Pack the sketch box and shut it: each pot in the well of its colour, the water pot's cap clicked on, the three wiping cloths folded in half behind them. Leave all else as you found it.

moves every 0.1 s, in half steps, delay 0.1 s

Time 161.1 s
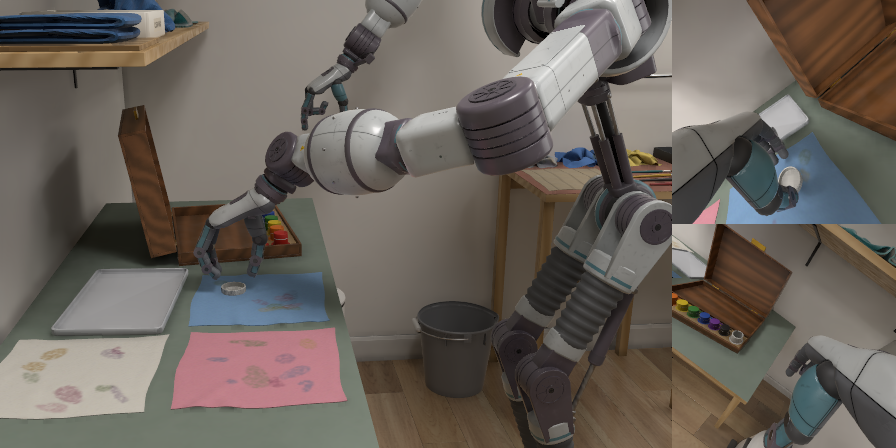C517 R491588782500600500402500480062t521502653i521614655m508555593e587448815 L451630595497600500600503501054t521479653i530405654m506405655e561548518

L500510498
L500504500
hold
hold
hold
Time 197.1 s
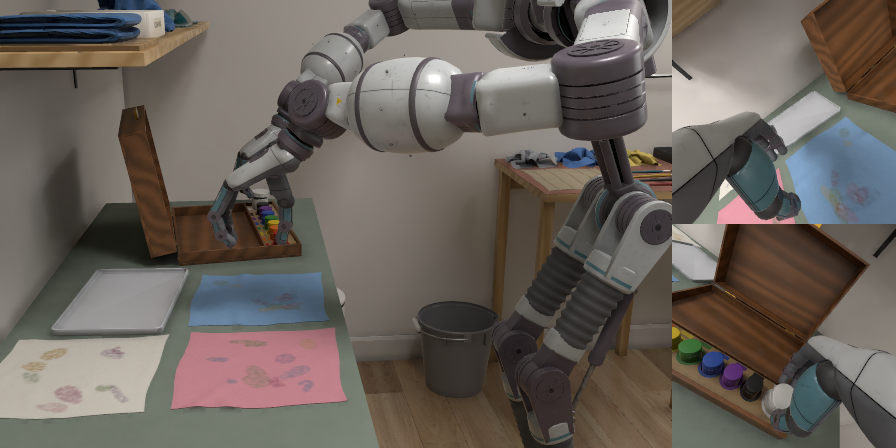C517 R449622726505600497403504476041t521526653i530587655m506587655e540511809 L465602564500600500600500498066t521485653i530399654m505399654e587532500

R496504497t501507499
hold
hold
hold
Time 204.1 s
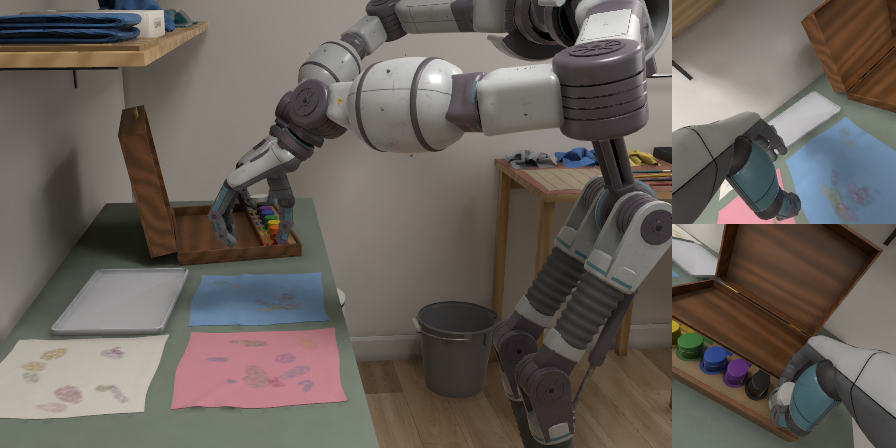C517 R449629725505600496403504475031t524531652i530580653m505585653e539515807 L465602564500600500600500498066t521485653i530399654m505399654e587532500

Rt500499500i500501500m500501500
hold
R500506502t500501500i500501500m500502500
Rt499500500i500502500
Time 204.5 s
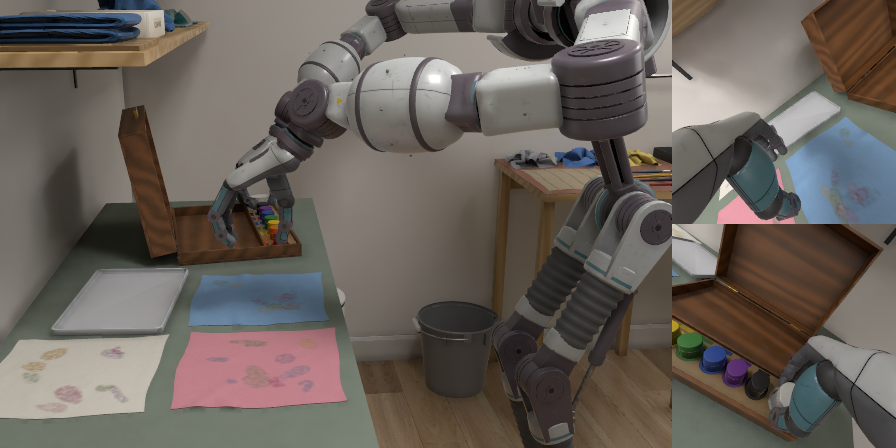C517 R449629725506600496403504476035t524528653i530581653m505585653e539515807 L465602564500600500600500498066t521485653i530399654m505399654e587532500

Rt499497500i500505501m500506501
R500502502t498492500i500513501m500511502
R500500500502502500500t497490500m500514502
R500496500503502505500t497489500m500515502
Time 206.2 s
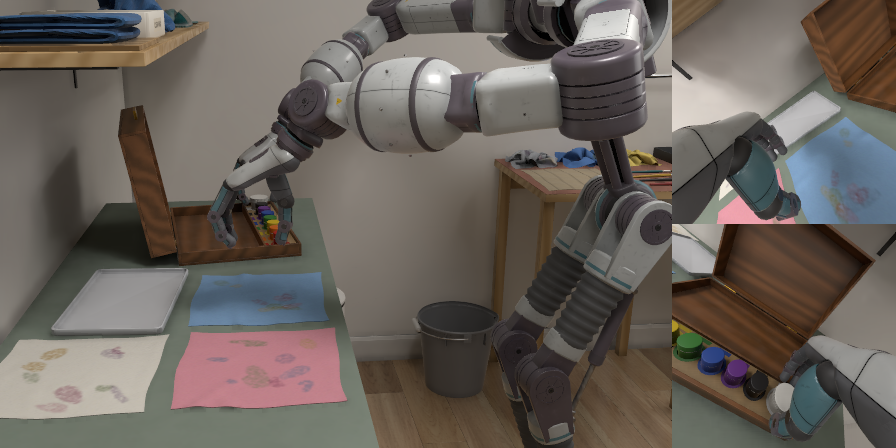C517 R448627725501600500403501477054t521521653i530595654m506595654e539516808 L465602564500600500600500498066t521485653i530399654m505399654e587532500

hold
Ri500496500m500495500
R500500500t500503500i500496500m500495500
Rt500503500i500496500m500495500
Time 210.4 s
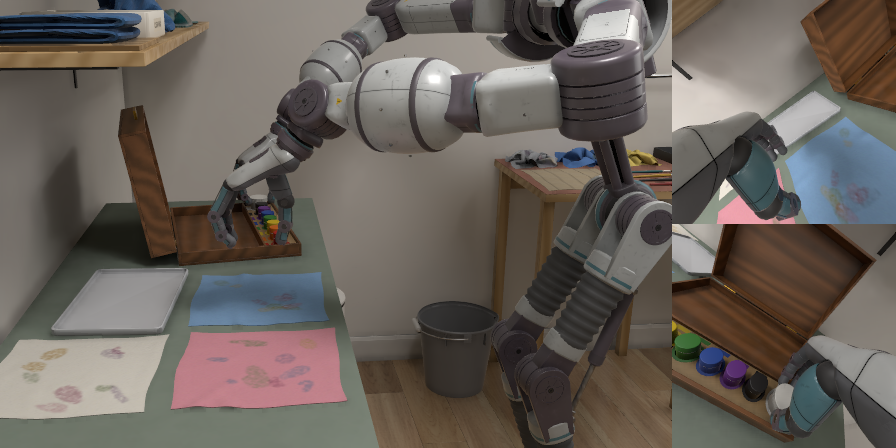C517 R448627725501600500403501477040t521526653i530585654m505587655e539515808 L465602564500600500600500498066t521485653i530399654m505399654e587532500

hold
hold
hold
hold
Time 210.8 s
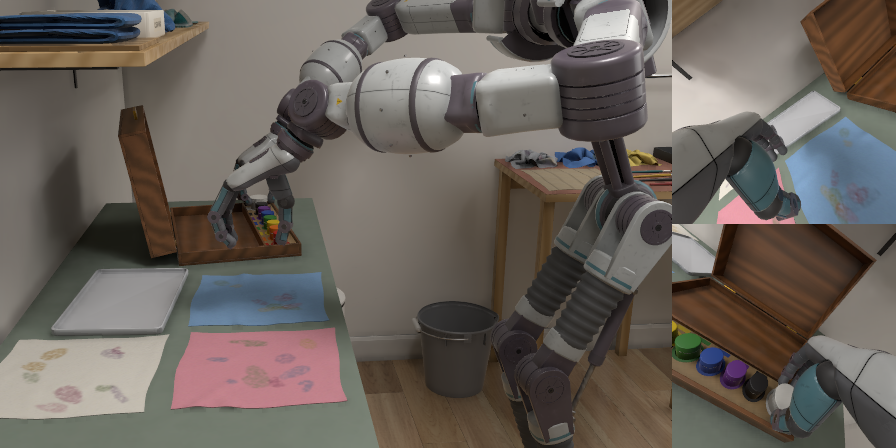C517 R448627725501600500403501477040t521526653i530585654m505587655e539515808 L465602564500600500600500498066t521485653i530399654m505399654e587532500

hold
Rt500508499i499497500m501496499
Rt500503500i500499500m500498500
Rt500499500i501500500m499500500
Ri500500499m500501500
Rt500499500i500501500
Rm500501500
Rt500498500i500503500m500503500
Rt500494500i500507500m500508500
Rt500493500i500509500m500509500
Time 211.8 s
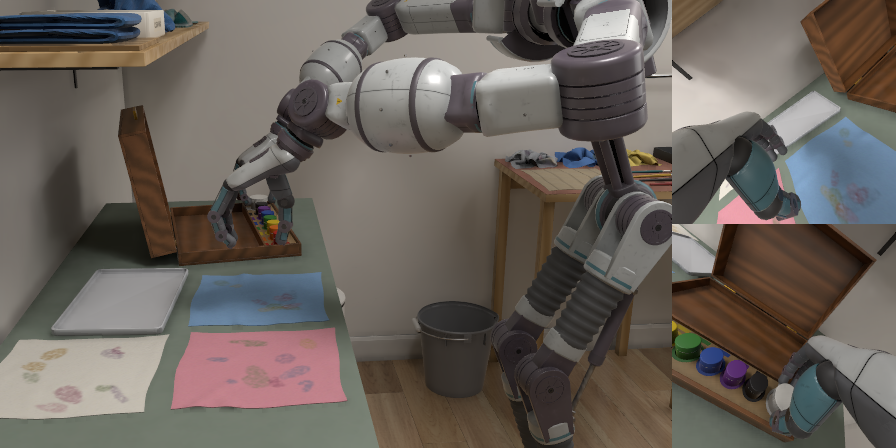C517 R448627725501600500403501477048t521522653i530589654m505591655e539515808 L465602564500600500600500498066t521485653i530399654m505399654e587532500

Rt500496500
Rt500499500i500504500
Rt500501500m501500500
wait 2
R500494500
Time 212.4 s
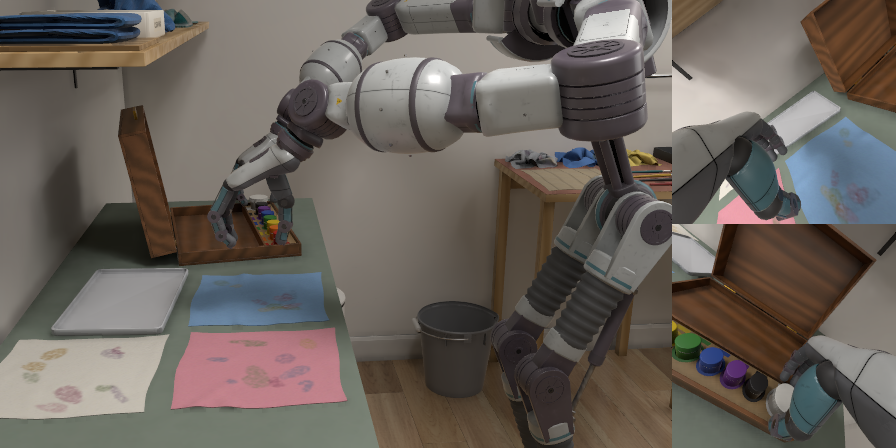C517 R448627725501600500403501477058t521519653i530597654m506597655e539515808 L465602564500600500600500498066t521485653i530399654m505399654e587532500

R500486500
R500474500
R502464498
R501450492
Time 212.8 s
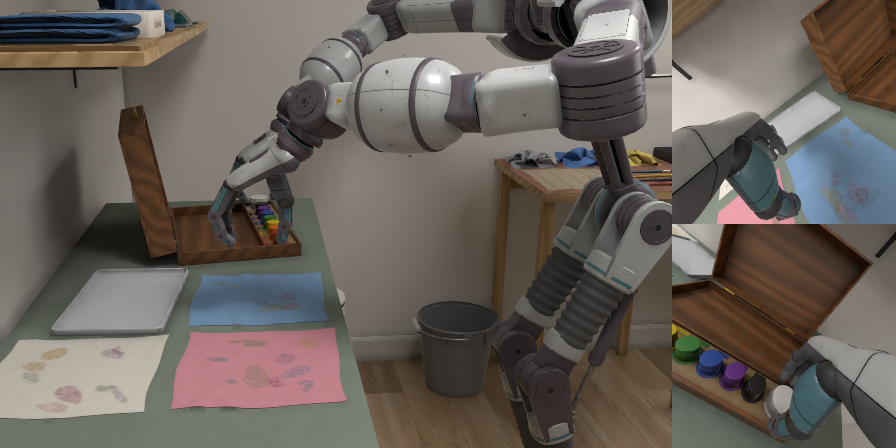C517 R448623725501600500403501477058t521519653i530597654m506597655e540514809 L465602564500600500600500498066t521485653i530399654m505399654e587532500

R502444478 Lt500499500i500501500
R506456442e479484482 L500508500
R509476406500502500500e452490460 L500516498m501501500
R511492384e438500445 L500520498
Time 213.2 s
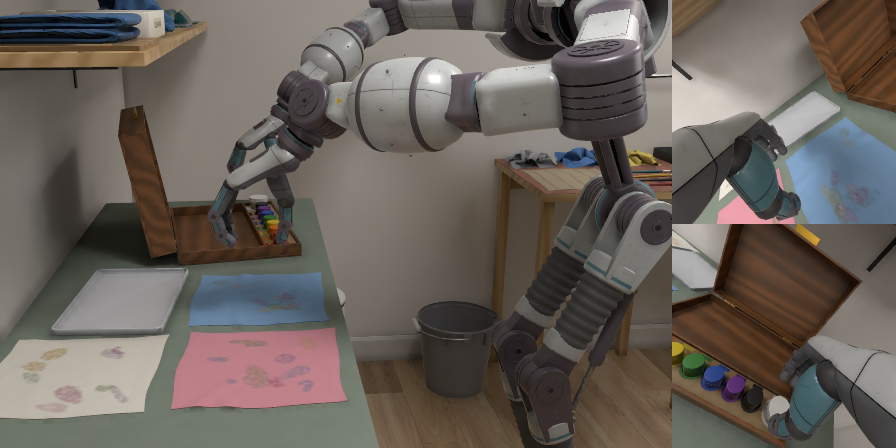C517 R449613717501600499403501477058t521519653i530597654m506597655e537510806 L465603564500600500600500498065t521485653i530399654m505399654e587532500

R510500380502502500500e435510439 L501520496t500499500i500501500
R509500382e434514430 L500514498t500496500i500502500
R513502383500502500500e435512426 L502516500t500499500
R513500385500502502500e438512423 L502514500t500497500i500502500
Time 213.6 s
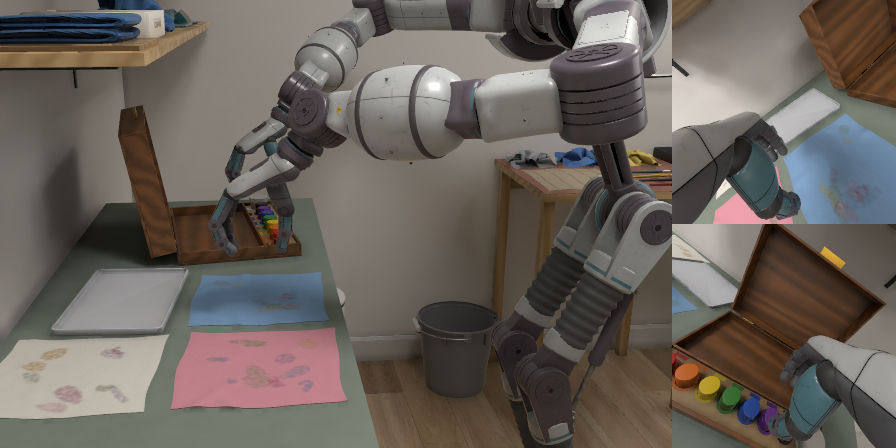C517 R451613693501600500402501478058t521519653i530597654m506597655e524513792 L465607563500600500600500498062t521483653i530401654m506400654e587533500

R511500382500502502500e440514419 L502516498t500494500i500504500m500503500
R511500382500502502500e443516416 L500516498500500502500t500501500i499500500m500500501
R511500382e444514410 L500518498t500497500i500502500m500501500
R513504383500502500500e447514406 L502518498t500502500i500499500m500501500
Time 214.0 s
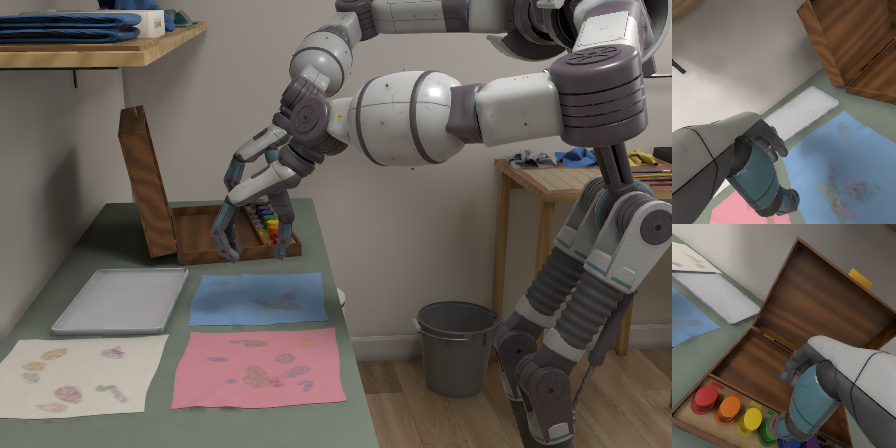C517 R454613669500600500402500480058t521519653i530597654m506597655e512515775 L466610563500600500600500498058t521480653i530403654m506401655e588535500

R511500382e452514401 L502516498
R509498382500502502500e458514400 L500514498
R511500384500502502500t500501499e462514396 L500516500t499500500i500501500m500501500
R511504384t500501500m500499500e467516395 L500516500t500499500
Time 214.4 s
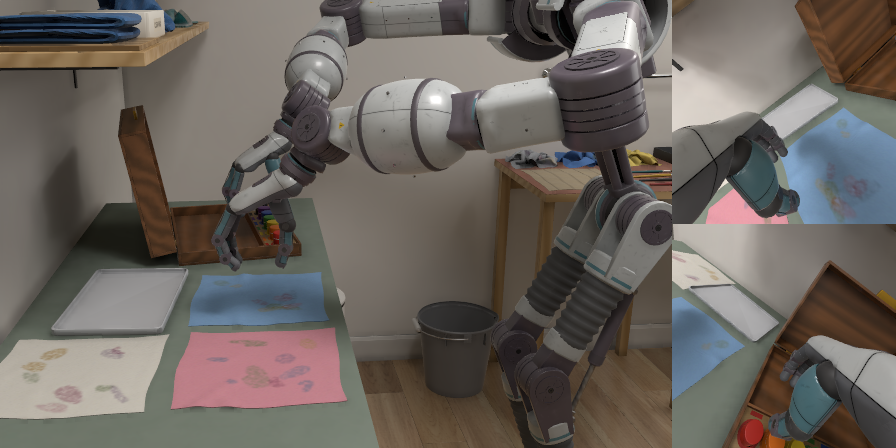C517 R456613645500600500402500482058t521519653i530597654m506597655e503518755 L466613563500600500600500498059t521481653i530402654m506402654e588536500

R511504384500502502500i499499500e471518394 L502518500m500501500
R512510390500502502500e477522397 L502520498t500497500i500501500
R512520403e485526408 L502524498t500499500
R510532427e492528426 L502530500
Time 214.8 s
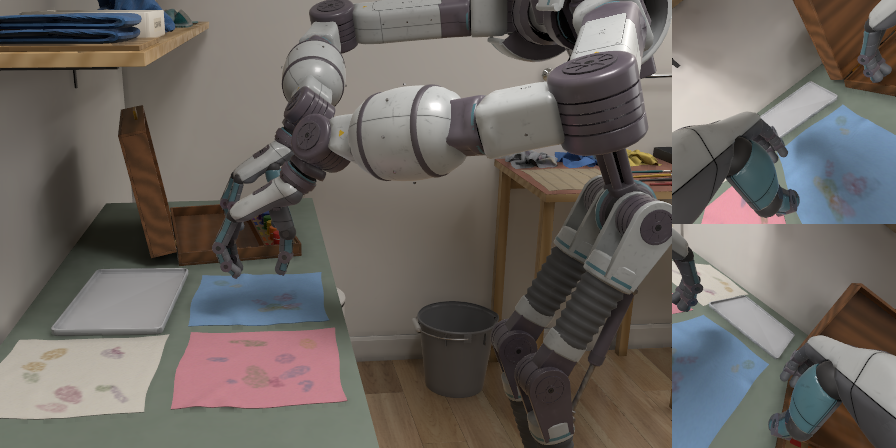C517 R459615622500600500401500483056t521520653i530596654m506596655e498522734 L466617563500600500600500498056t521479653i530404654m506403654e588537501

R506536450 L500536500t500501500
R505544468 L500542502
R506546475 L500538502
R505540481 L500532500
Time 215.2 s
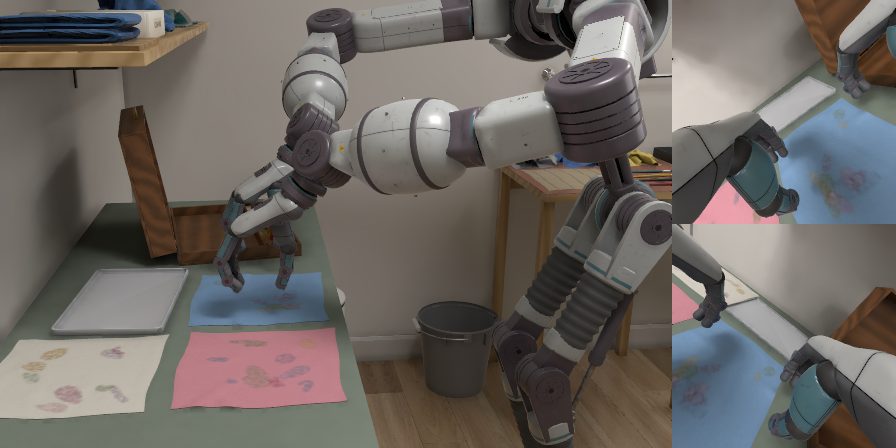C517 R460623612499600500401500483056t521520653i529596654m506596655e498529725 L466625563500600500600500498056t521480653i530404654m506403654e587540502

R505532485e502518478 L500524498
R504522490 L500518498
R503514494 L500512500
hold
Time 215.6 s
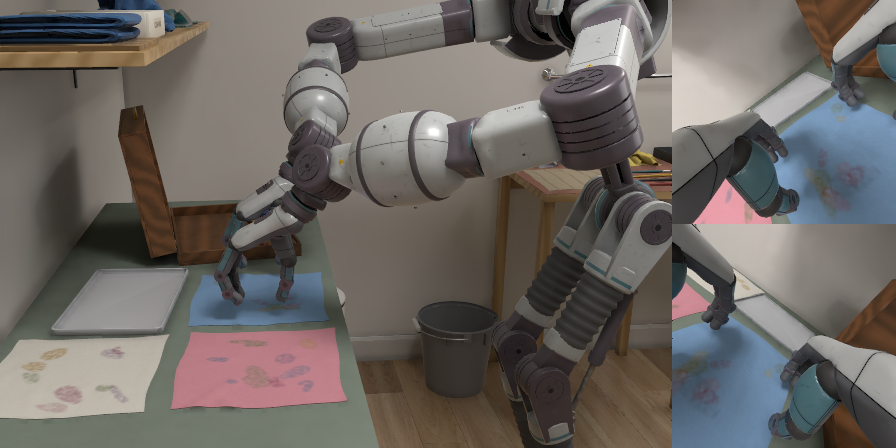C517 R461629609499600500401499483056t521520653i529596654m506596655e498532721 L466630562500600500600500498056t521480653i530404654m506403654e587542503

hold
hold
hold
R500502498 L500502500
R498506498500502500500 L500506500500498502500
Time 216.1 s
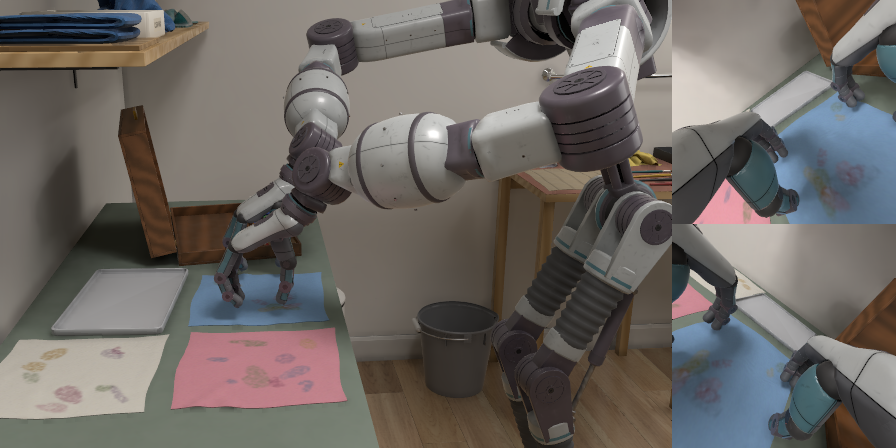C517 R461629609499600500401499483056t521520653i529596654m506596655e498532721 L466630563500600500600500498056t521480653i530404654m506403654e587542503

R499512496 L500512500
R499516496 L500516500
R499518494 L498518500
R497518495 L498518502
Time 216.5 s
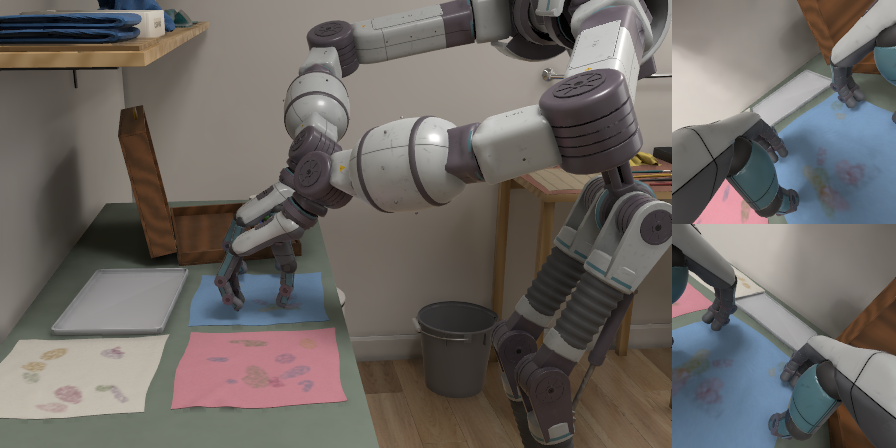C517 R461632608499600500401499484056t521520653i529596654m506596655e499534720 L466632563499600500600501499056t521480653i530404654m506403654e586544503

R497514495 L498514502
R498508498 L500510500
hold
hold
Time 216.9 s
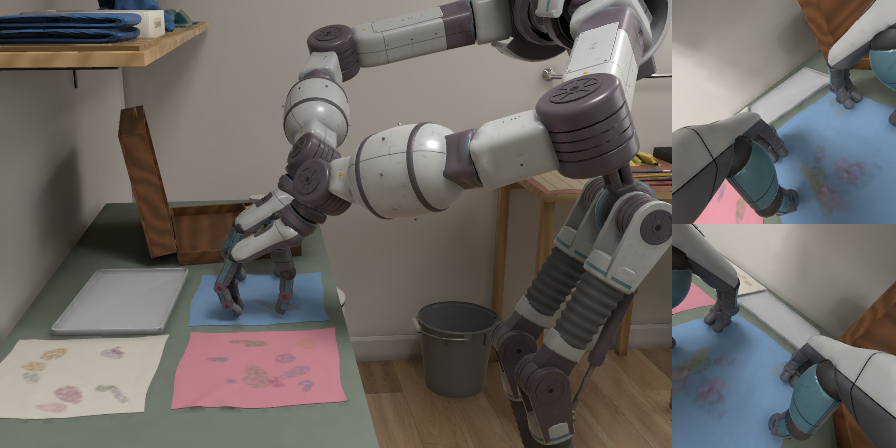C517 R461634607499600500401499484056t521520653i529596654m506596655e499536719 L466635563499600500600501499056t521480653i530404654m506403654e586545504

hold
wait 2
R500504500 L498502500
R500506500 L498506500
R500508500 L500508500
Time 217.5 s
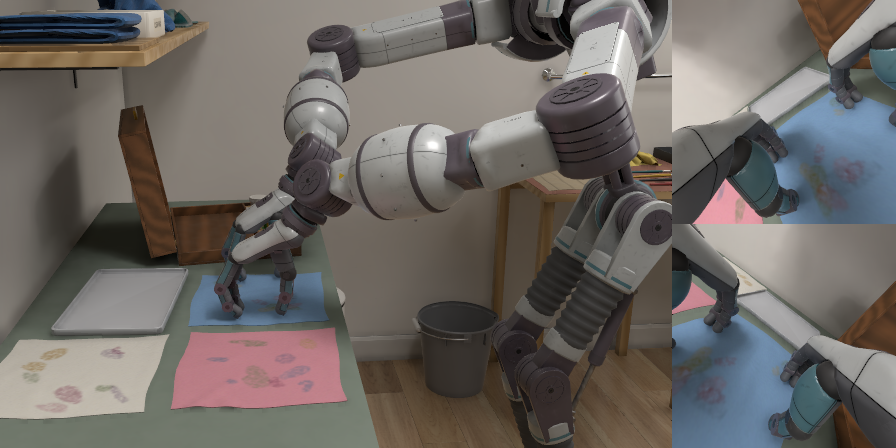C517 R461635607499600500401499484056t521520653i529596654m506596655e499536719 L466635563499600500600501499056t521480653i530404654m506403654e586545504

R500508500 L500508500
L500508500
hold
R500506500
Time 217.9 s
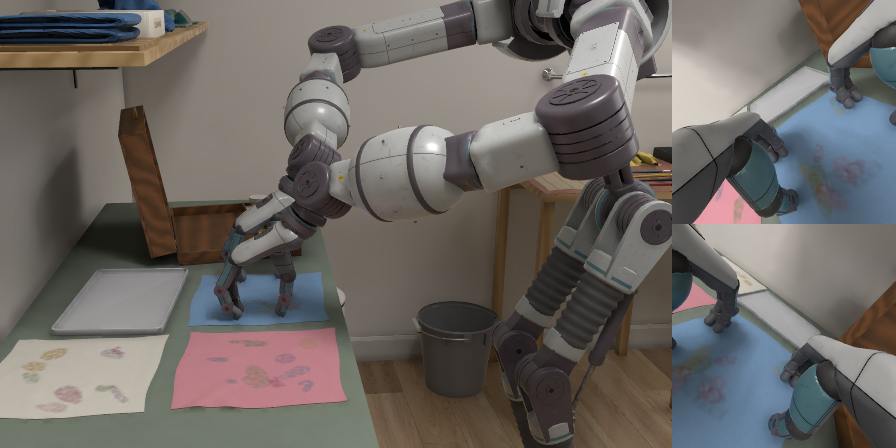C517 R461635607499600500401499484056t521520653i529596654m506596655e499536719 L466636563499600500600501499056t521480653i530404654m506403654e586545504

Rt500502500i500499501m500498500 Lt500499500i500501500m500501500
R500508500t500504499i500498500 Lm499500500
Rt501513498i500492499m500495499 Lt501490499i500506499m500503499
R500506500t502522496i500486497m500492498 Lt502480497i500512498m500506499
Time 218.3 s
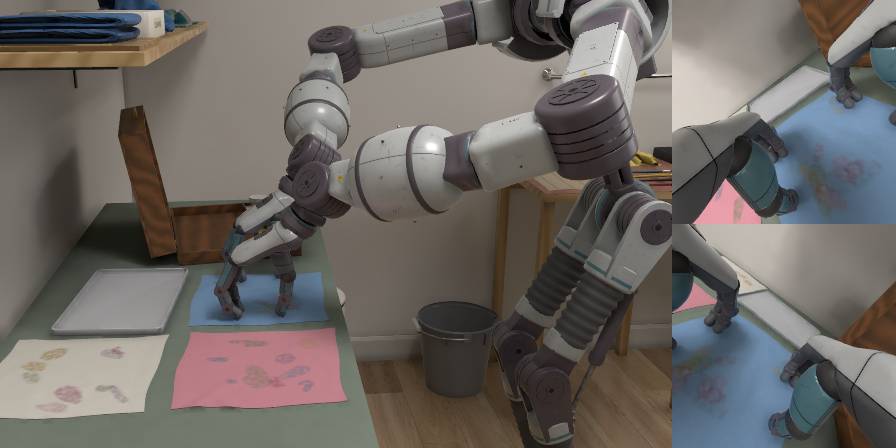C517 R461635607499600500401499484054t521521653i529594655m506596655e499537719 L466636563499600500600501499055t521479653i530405654m506404654e585545504

Rt502523495i500485497m500491498 Lt502473495i500516497m500509498
Rt501518496i500488498m500492499 Lt502477495i500513498m500508499
R498504500t500506500i500495500m500494500 Lt501488497m500507499
R500504502t499497502i500500501m500497501 Lt500500501i500502501m500505501
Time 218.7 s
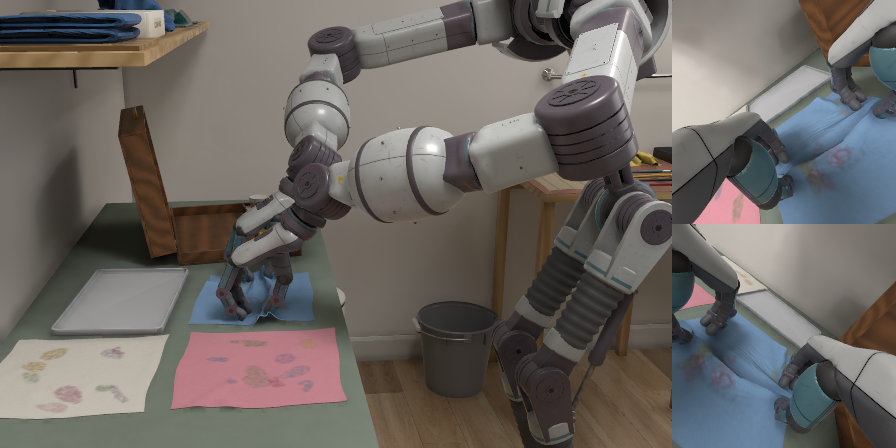C517 R461636607499600500401499484016t523546648i529578652m506585652e499537719 L465637563499600500600501499016t523454648i530421652m506413652e586546504

Rt499493503m500498501 L502504500t499507503i500498502
R502506500t499494502i500502501 Lt499508503
R500508500t499495502i500502501 L500508498t499506502
Rt500495502m500499501 Lt499504502m500501501
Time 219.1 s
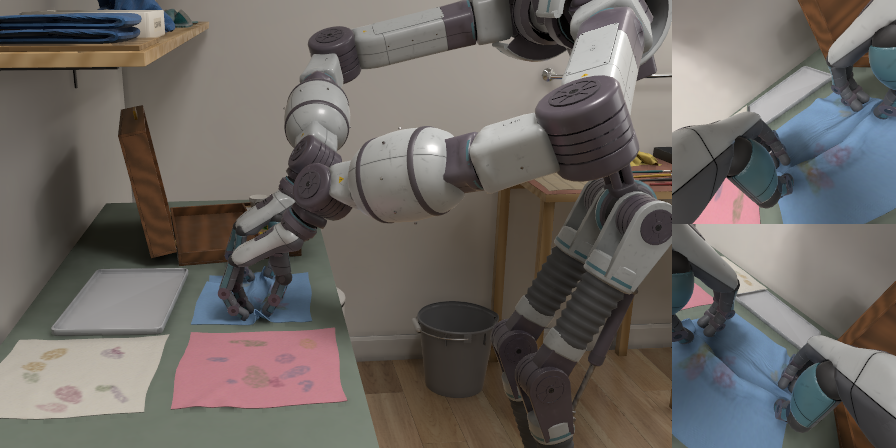C517 R461635607499600500401499484020t522541651i529579653m506583653e499537719 L466637563498600500600502499019t522459651i530422653m506416653e586546504

Rt500494502i500503502 Lt499505502i500497501
R500508500
hold
R500508500t500494501i500504500m500501500 Lt499507501i500497501m500499500
Rt499492501i501506500m500504500 L502508498t499510501i500494501m500497500
Rt499490501i501508501m500505501 Lt499512502i500492501m500495501
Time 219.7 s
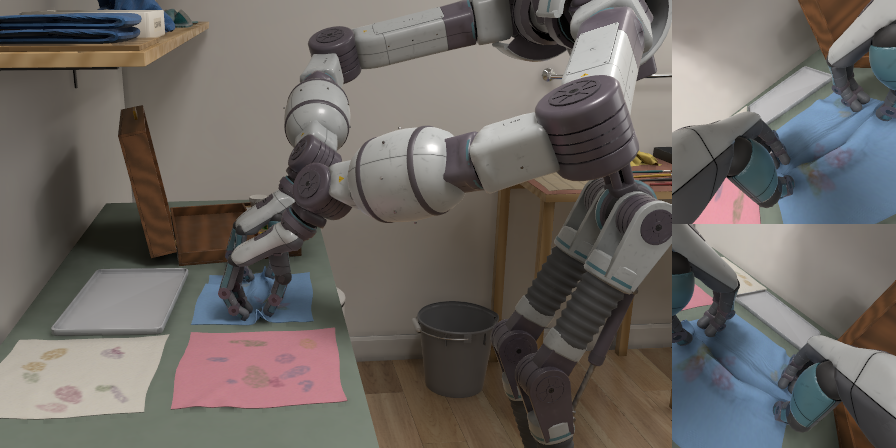C517 R461635607499600499401499484024t522538652i529582654m506583654e499537719 L466636563498600500600502499023t522461652i530420654m506416654e586546504

R500506500t499489501m500505501 Lt500512502i500492501
Rt500489501i500506501m500504501 L500508500t500511502i500493501m500497501
Rt500492501m499504501 Lt500511501i500495500
Rt500494501i500505501 Lt500511501i500496500m500498500
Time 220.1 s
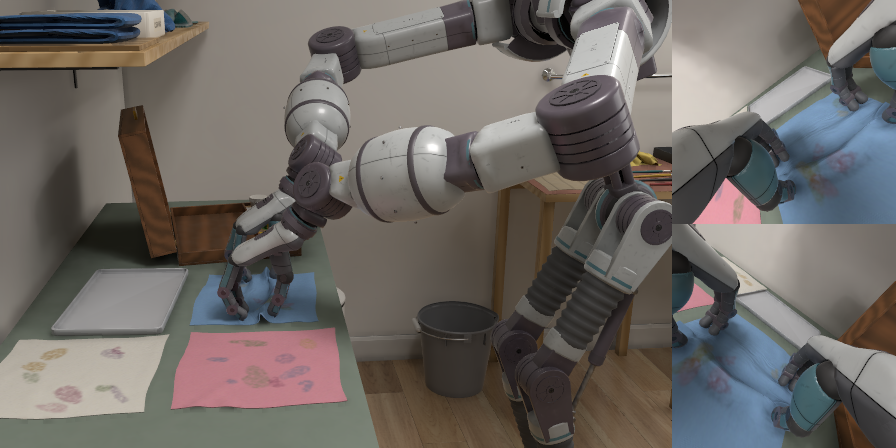C517 R461635607499600500401499484038t521528653i530587654m506587654e499537719 L466636563498600500600502499035t521468653i530411655m506412655e586546504

Rt500500501i500500501m500499500 Lt500504501i500501500m500501500
Rt501504500i500498500 L502508498t500499501
Rt501513498i500492498m500496499 Lt501489499i500507499m500504499
Rt502521495i500487497m500493498 Lt501481495i500512497m500507497
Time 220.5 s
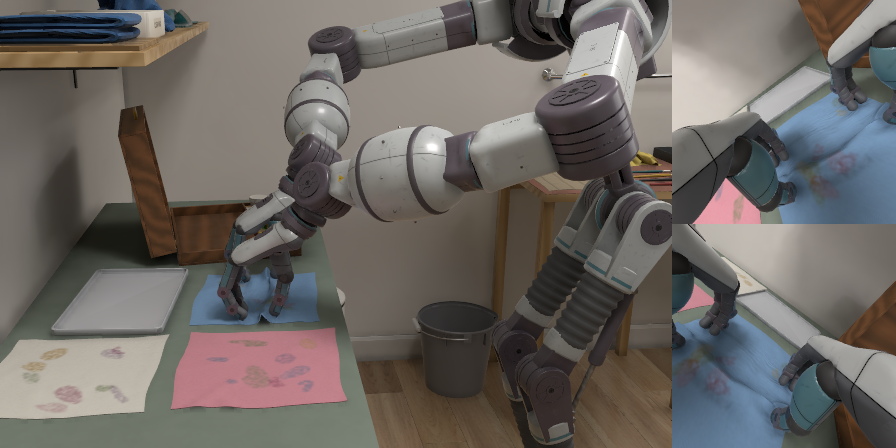C517 R461635607499600500401499484035t521530653i530585654m506586654e499537719 L466636563499600500600501499034t522468653i530413654m506414654e586545504

R498506500t502523494i500487497m500493498 Lt502476493i500515496m500509497
Rt502519494i500489497m500493498 L496506499t502480494i500512497m500507498
R500504500t501509497m500495499 Lt501490498m500505500
R502504502t500500501i500498500m500497500 L500502500t500499500i500502500
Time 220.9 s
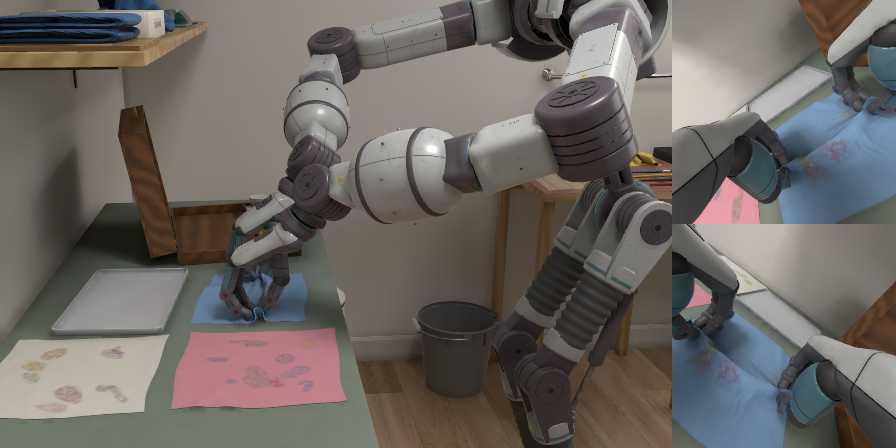C517 R460636607499600500401499484002t523552647i530572651m506578652e499537719 L465637563499600500600501499001t524446647i530427651m506423652e586546504

R502504500t499495503i500501501m500499501 L502504500t499503502i500500501m500501501
R500506500t499493503i500502501m500501501 L500506500t499506503i500499501
Rt499493503i500502502m500500502 L500508500t499508503i500497501m500500501
R500508500t499494502i500503502 Lt499507503i500497502
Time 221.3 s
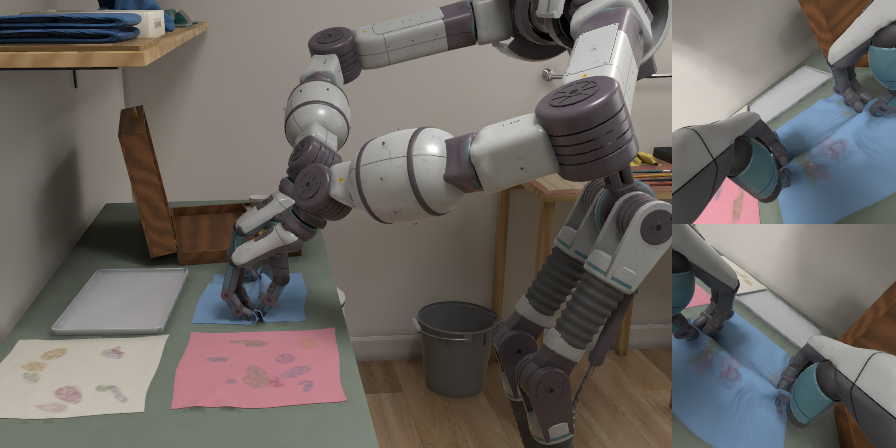C517 R461636607499600500401499484007t522547650i530572652m506576652e499537719 L466637563498600500600502499004t523450650i530427652m506424652e586546504

Rt499494502i500504502m500501502 Lt499507502i500496502m500499501
Rm500501501 Lt499507503i500496502
Ri500503501 L500512498m500500501
R500508500t500495502i500503501 L500510498t499507502m500499501
Lt499508502
Rt500498501i500502501 Lt499509502i500498501m500500501
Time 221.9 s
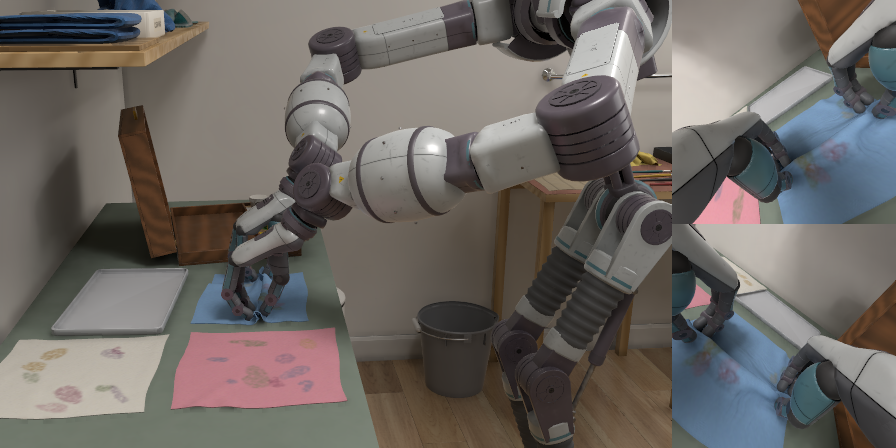C517 R461635607499600500401499484011t522544652i530574654m506576654e499537719 L466636563498600500600502499009t522453651i530425653m506424654e586546504

Rt500503500i500498500m500499500 L500510498t499506502
R498508500t501511497i500493498m500496499 L500508498t499504502i500501501m500502501
Rt502520493i500487496m500493498 Lt500502501i500499500m500501500
R498506500m500493498 Lt501492497i500506498m500504498
Ri500490497 Lt502482494i500512496m500507497
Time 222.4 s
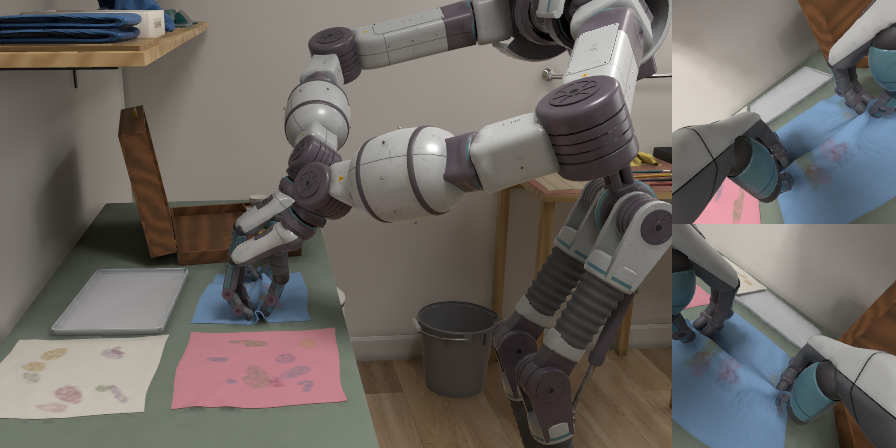C517 R461636607499600500401499484000t522551651i530570653m506572652e499537719 L465636563498600500600502499009t522455652i530425654m506425654e586546504

R500506500t502516494i499489496m500496499 Lt502479492i500514495m500508497
Ri499488496 L500504500t502485494
Rt502517494m500497499 L500506500
Ri500487496m500496499 Lt502486494
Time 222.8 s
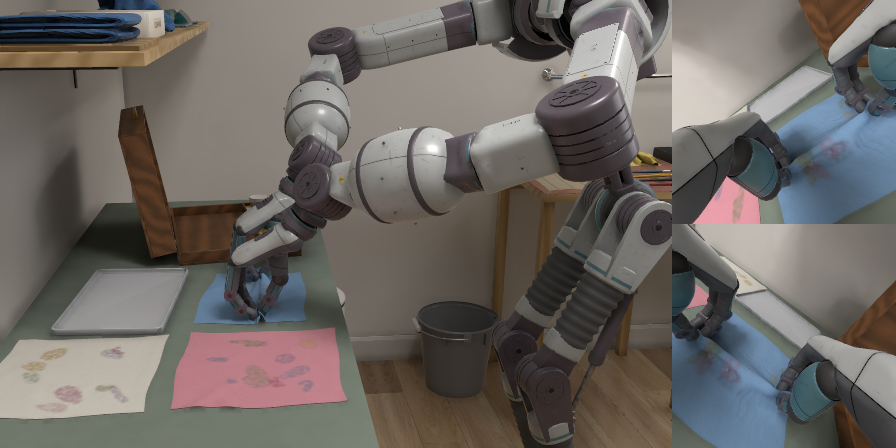C517 R461635607499600500401499484000t522551651i529570653m506569652e499537719 L466637563498600500600502499000t523447650i530429653m506431652e586546504

R500508500t502518493i500487495 L500508500t502485494i499511496m500503499
Ri500486495m501496499
Rt502519493 Li499512496
Lm500503499
Rm500496498
R498508500i499485494m500495498 Lt502484494m501504499
Rt502519492
hold
Rt502519492 Li500513496
hold
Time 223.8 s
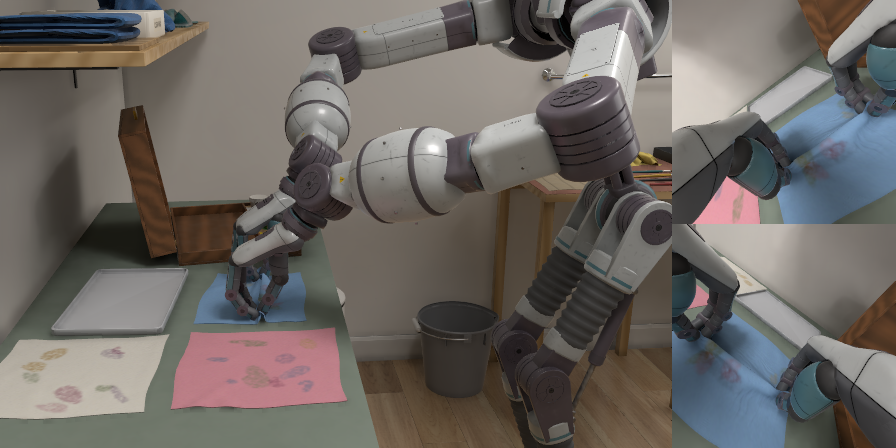C517 R461635607499600499401499484000t522552651i529570654m506568653e499537719 L466636563498600500600502499000t522448650i530430653m506432652e586546504

Lm500504498
R498506500 Lt502483493m500504498
R498504500 L500506500i499513495
R498498500 L500500500
R498492502 L500494500
R498484502 L500484498
R500476500 L500476498
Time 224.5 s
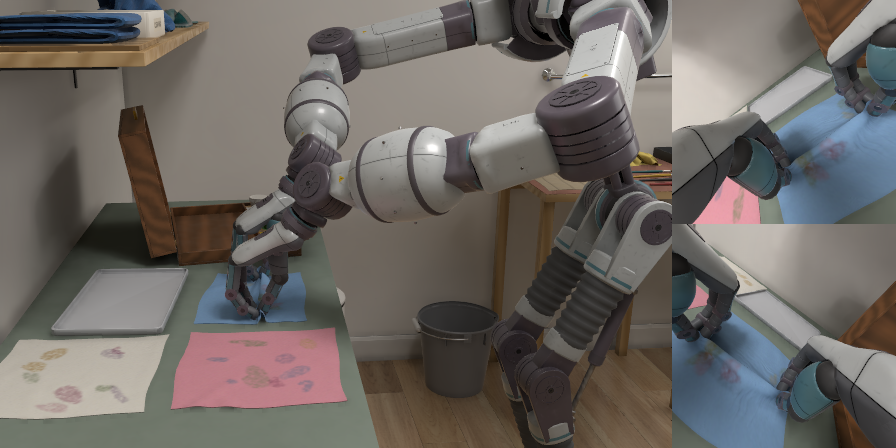C517 R460634607499600500401499484000t522552651i529571654m506568653e499536720 L466636563499600500600501499000t522447650i529429653m506433652e586545504

R502474500 L500474500
R500474500502500498500 L500474502498500498500
R500468500e494474501 L498466502
R498456498e493468503 L498456500
